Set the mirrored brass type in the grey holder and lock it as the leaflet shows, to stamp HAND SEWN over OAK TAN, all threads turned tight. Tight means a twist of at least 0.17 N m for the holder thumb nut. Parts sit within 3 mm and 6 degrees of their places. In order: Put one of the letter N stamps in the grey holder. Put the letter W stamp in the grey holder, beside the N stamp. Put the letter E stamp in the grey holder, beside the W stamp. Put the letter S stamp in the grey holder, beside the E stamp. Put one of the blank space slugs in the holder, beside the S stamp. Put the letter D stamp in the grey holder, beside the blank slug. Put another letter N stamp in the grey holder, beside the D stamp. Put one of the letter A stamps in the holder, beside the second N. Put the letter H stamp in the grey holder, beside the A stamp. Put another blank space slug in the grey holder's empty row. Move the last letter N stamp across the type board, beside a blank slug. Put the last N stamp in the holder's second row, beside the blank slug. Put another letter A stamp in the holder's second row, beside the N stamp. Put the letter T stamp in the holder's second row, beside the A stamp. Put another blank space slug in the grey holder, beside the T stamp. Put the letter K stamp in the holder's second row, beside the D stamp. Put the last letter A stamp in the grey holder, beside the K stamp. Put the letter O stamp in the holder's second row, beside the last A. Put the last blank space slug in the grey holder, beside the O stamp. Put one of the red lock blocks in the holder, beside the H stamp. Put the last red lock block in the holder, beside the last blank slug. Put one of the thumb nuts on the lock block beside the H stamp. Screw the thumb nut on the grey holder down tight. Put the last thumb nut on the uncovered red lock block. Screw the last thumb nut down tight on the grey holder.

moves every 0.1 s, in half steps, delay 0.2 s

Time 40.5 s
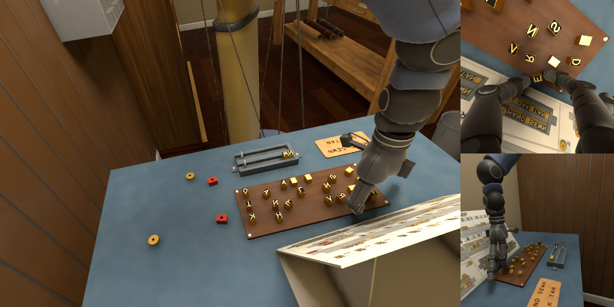C543 R564622333500600500577500564074t500476677i515521678m485625657e497450356

hold
R498480502
R498466502500498500500
R496460503500486500500e457518509
R496460503500470500500e438542515
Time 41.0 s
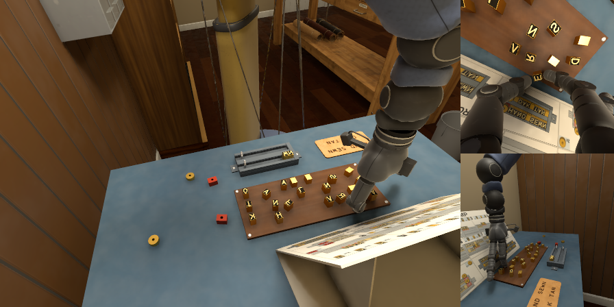C543 R564620333500600500577500564073t500478677i515521678m485625657e496450356

R493470505500450502500e448544510
R495480505500430502500e485512504
R493486507500412502500e519470496
R495488507498404500500e539444491
